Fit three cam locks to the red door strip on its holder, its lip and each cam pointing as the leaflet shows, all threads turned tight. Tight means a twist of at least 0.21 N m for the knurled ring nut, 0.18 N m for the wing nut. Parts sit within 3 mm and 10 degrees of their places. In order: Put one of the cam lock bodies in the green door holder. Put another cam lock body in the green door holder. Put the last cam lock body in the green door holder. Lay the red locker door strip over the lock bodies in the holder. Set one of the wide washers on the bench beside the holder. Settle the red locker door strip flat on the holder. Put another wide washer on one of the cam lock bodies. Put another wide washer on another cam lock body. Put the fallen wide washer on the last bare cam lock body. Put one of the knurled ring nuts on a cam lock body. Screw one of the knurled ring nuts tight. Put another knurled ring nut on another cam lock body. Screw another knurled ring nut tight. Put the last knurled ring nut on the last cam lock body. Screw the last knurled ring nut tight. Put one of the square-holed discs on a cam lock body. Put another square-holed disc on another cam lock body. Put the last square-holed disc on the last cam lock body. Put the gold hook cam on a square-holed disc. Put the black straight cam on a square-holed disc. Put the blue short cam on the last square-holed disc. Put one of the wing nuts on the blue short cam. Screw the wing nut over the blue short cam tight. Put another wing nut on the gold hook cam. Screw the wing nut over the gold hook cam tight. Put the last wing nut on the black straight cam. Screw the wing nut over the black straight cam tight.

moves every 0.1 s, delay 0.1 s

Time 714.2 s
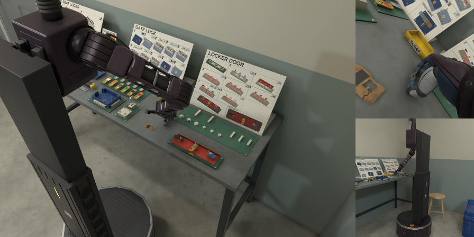C543 R487748512500600500527500596013t514520590i514557591m505536559r492534553l483532548e500654449

Rm500500497r500500498l500500498
R499499501t500503499m500500497r500500498l500500498
R499494501
R499488500
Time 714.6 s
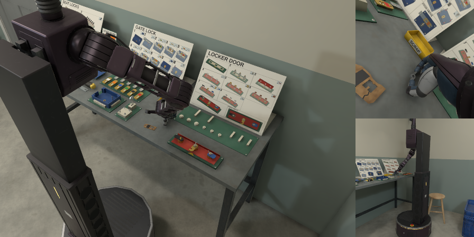C543 R487748512500600500527500596013t514521590i515557592m505537555r492533550l483532546e500654449

R500477498500496500500i501495498m500501499r500501499l500501499e515481498
R501470496500489500500
R505470488500477500500
R508477480500467500500
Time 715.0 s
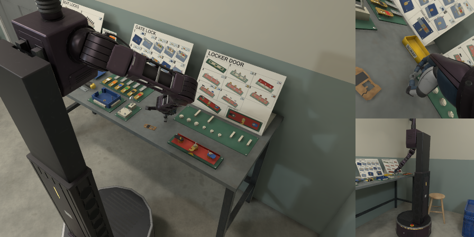C543 R487739511500600500517499599013t514521590i515557592m505537554r492534549l482533545e507644447

R511485474500461500500r499501499l500501499
R511492473499459501500
R511497474499459501500
R511499475499459500500
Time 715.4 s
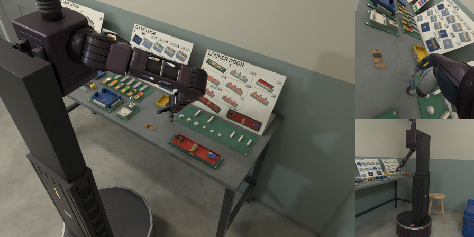C543 R491733501500600501465500594013t514521590i515557592m505538554r491535548l482534544e512635443

R511500474499459500500
R511500473499459500500
R511500473500459500500
R511500473499459500500
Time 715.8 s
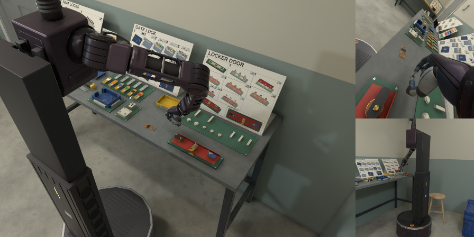C543 R496733491500600500421500561013t514521590i515557592m505538554r491535548l482534544e513633444

R511500473499462500500
R511501474499466500500
R511502475499473500500
R509503478499479500500
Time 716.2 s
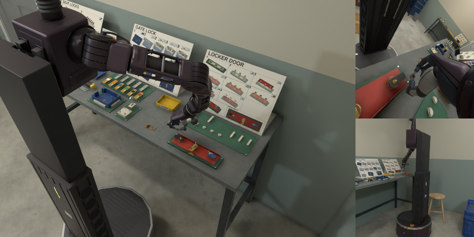C543 R500733480500600500401500516013t514521590i515557592m505538554r491535548l482534544e512634446

R506505486499488500500
R502506493
hold
R499502499
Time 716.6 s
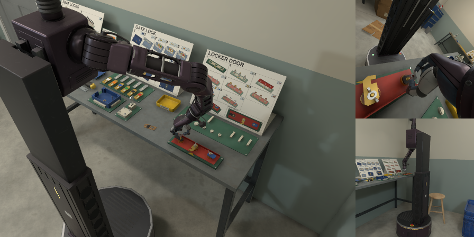C543 R503735475499600500400499501013t514521590i515557592m505538554r491535548l482534544e512636447

hold
R499500500
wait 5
R499501501
R499503501501500499500
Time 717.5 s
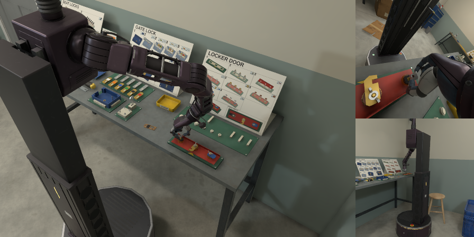C543 R503736475500600499400500501013t514521590i515557592m505538554r491535548l482534544e511636447

R499504501
R499503501
R499503501
R498502500
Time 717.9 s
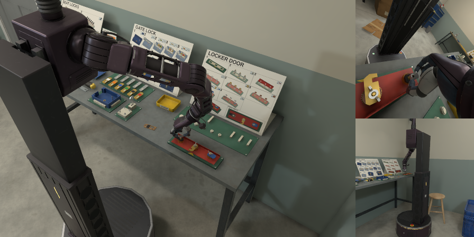C543 R503737475500600500400500501013t514521590i515557592m505538554r491535548l482534544e511638447

R499502500
R499502500
R499502500
hold
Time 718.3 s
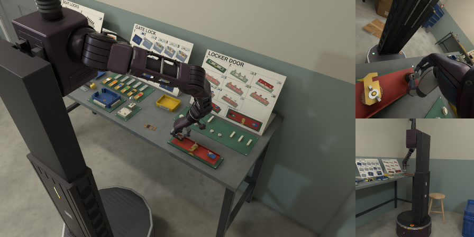C543 R503739475500600500400500501013t514521590i515557592m505538554r491535548l482534544e510638448

hold
R498500500500496500500t500502500i500497499
R498500500500489500500t500501500i500499500
R497499500500470500500t500498500i500502500e494505515
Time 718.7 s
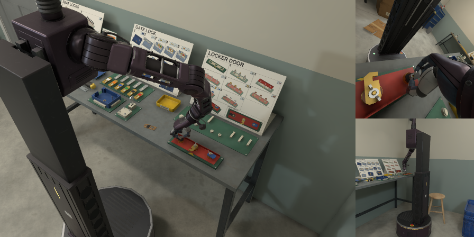C543 R503739475500600501400500495014t515521591i515557592m505538554r491535548l482534544e510639449

R497499500500452500500t499496500i500504500
R497499499499442499500e490505527
R499499500499443499500t500499500m500500501r500500501l500500501
R499499500499462499500m500499504r500498502
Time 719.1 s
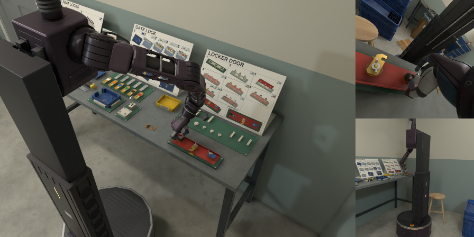C543 R502738475500600500427500432019t514517591i515561592m505538554r491535548l482534544e507640458

Ri499501500m500499506r500498503l500499504
R500499499500497500500t499500500m500499506r500499505
Rm500500504l500500503
Rl500500501
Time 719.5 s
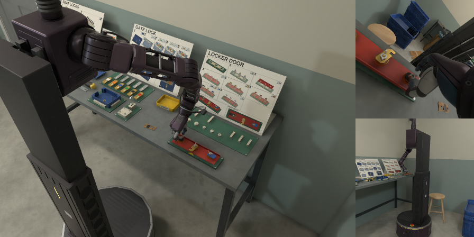C543 R502738475500600500438500422018t514518591i514561592m505536561r491533553l482534548e506640460

Rm500500501r500500502l500500501
Rt501505500i501495500m500500501l501499502
R498500500
Ri501495500
R499500500500501500500i500495500
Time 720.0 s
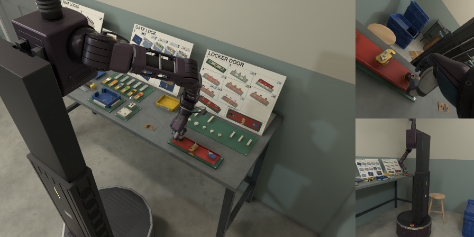C543 R502738475500600500437500422013t514522591i515557592m505536562r491533555l482533550e506640460

R499499500500503500500i500496500
R499499500500506500500t500498500i500499500
R499499500500519500500t500504498i501494498m500500499r500501499l500500499
R499500501500539499500t500504500i500499500m500500501r500501500l500500501
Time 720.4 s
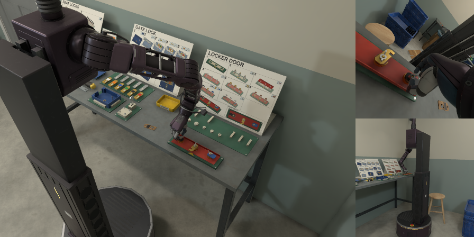C543 R502738475500600500432500426010t514522591i515554592m505536562r491533555l482533550e506640458

R499500501500554500500t500506498i501494498m500500499r500501499l500500499
R500500501500560500500t501513494i502488494m500500498r500500498l500500498
R500500501500561500500t502514493i503486492l501500498
R500499501501561500500t502508496i502492496m500500497r500500498l501500498
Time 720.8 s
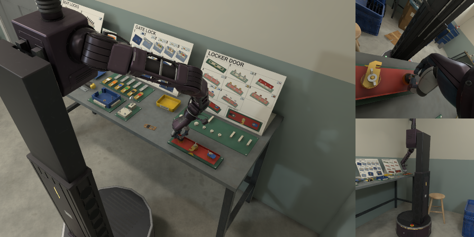C543 R503739475500600499401500490001t514528589i516547589m505536561r492534554l482533548e509641445

R498499501501561500500t501506497i500498501m500500497r500500498l501501498
R497498501501561500500t501503499i499503504r500500498
R497498501501561500500i499503504m500500497r500500498l500500498
R498499501501561500500t501502500i499504504r500500498l500500498
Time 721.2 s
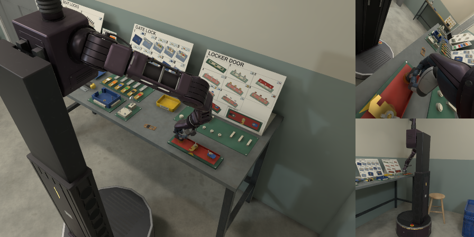C543 R503739475500600500426500568000t514529590i517541587m505536557r492534552l483534546e511638426

R498500502500561500500t501502500i499504503
R498500501500561500500t501501500i499504502m500501500r500501499l500501500
R498500501500561500500m500500501r500501501l500500501
R499500500500561500500i499504502m500500502l500500502
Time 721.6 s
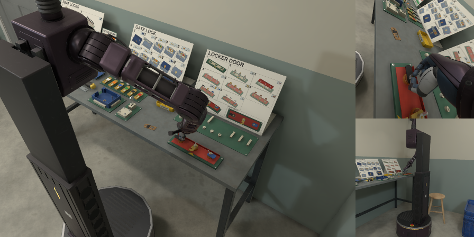C543 R503738475500600500502500600000t513528591i516544590m506537556r492534550l482534545e505642411

R499500500500561499500t501501499m500500503r500500502
R499500500501561499500r500500502l500500502e474530494
R498500500501549499500t501500500m500500502
R498500501500526499500m500500502r500500502l500499502
